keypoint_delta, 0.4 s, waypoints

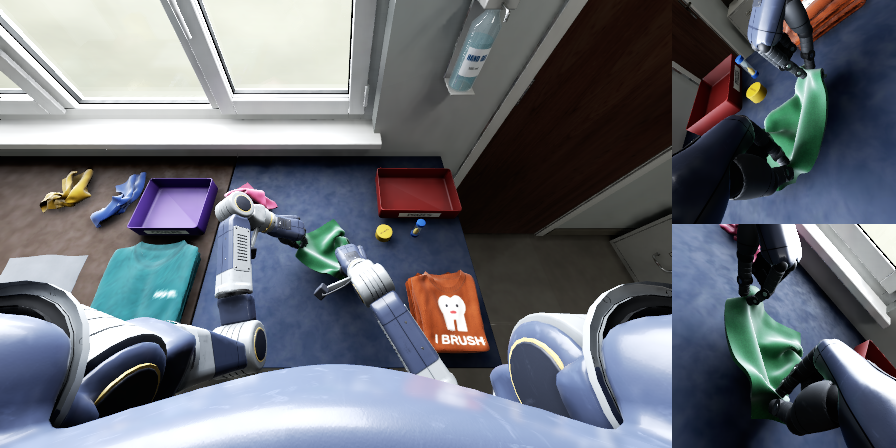R 24 683 237, 0 100 1, -30 -1 95, 0, tips 17 38 124, 16 54 126, 6 45 62, -10 43 56, -22 42 51. L -125 686 313, 0 100 0, -99 0 -12, 0, tips 15 -50 123, 15 -64 125, 7 -45 63, -10 -43 56, -22 -42 51. Base. Head 0 60. Camera 777, 0 87 50, 100 0 0

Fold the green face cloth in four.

R501492502500499500499499500t504542475i510454469m500499501r500500500l501499501 L499493497497499502497499503t506463476i509543476m500500500r500500500l501501501
